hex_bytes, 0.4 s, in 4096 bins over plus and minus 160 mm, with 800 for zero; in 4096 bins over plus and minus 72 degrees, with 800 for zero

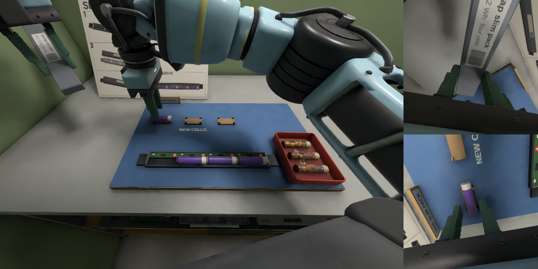R -127 236 302, 0 100 0, -1 0 -100, 30. L -323 124 315, 1 100 0, 75 -1 66, 39. Base. Head -13 49. Camera 303, 0 75 66, 100 0 0

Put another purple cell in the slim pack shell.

8277F0876800801807BA3800800800800800800C3A800800800800800
